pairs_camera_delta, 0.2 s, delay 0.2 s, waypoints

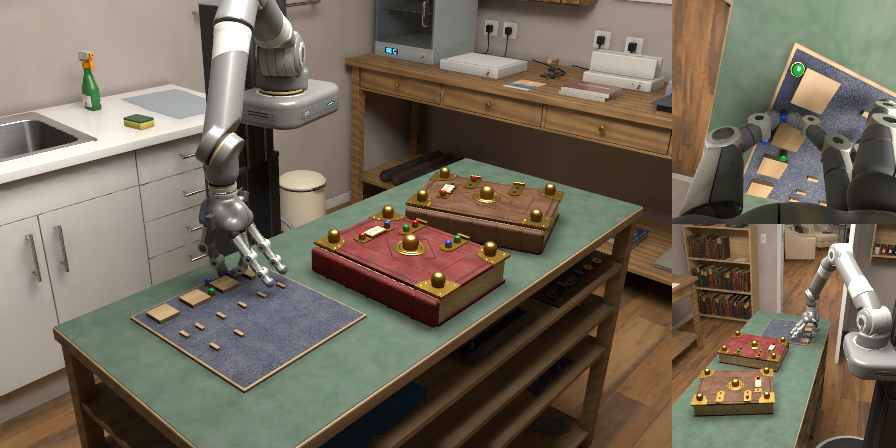R -238 98 1521, 0 91 42, 93 16 -34, 7, tips 0 -18 176, 30 118 163, 0 13 178, -30 117 163. Base. Camera 1616, 0 -91 -42

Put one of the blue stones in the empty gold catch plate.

position x=+0 y=-8 z=-4 grip=-7 thumb thumb_x=+0 thumb_y=+16 thumb_z=-7 index index_x=+0 index_y=-7 index_z=+5 middle middle_x=+0 middle_y=-23 middle_z=-12 ring ring_x=+0 ring_y=-6 ring_z=+4 | base forward=+0 left=+0 turn_left=+0.0
